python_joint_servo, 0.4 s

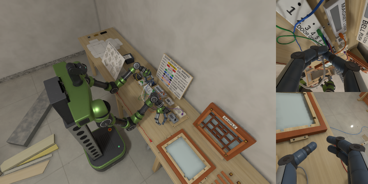R joints 2 27 114 -45 -110 144, 505 -399 163, -42 -64 -64, -91 29 30, 22, tips 0 -20 145, 12 18 146, -12 19 146. L joints -2 36 91 50 -76 169, 698 35 156, 5 -61 -79, 79 -46 40, 0, tips 0 8 144, 12 3 142, -12 -13 147. Torso joints 488. Base. Camera 20 -798 1360, 33 52 -79, 85 -53 0
right.servo_j([0.031, 0.463, 1.981, -0.791, -1.920, 2.507])
right.gripper.move(0.022)
right.move_thumb(0.000, -0.020, 0.145)
right.move_index(0.012, 0.018, 0.146)
right.move_middle(-0.012, 0.019, 0.146)
left.servo_j([-0.031, 0.633, 1.584, 0.878, -1.321, 2.944])
left.gripper.move(0.000)
left.move_thumb(0.000, 0.008, 0.144)
left.move_index(0.012, 0.003, 0.142)
left.move_middle(-0.012, -0.013, 0.147)
torso.move(0.488)
base.move(0.000, 0.000, 0.000)

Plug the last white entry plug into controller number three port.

right.servo_j([0.031, 0.463, 1.982, -0.791, -1.920, 2.507])
right.gripper.move(0.021)
left.servo_j([-0.023, 0.691, 1.310, 0.908, -1.307, 2.943])
left.move_thumb(0.000, -0.010, 0.134)
left.move_index(0.012, 0.012, 0.137)
left.move_middle(-0.012, 0.015, 0.132)
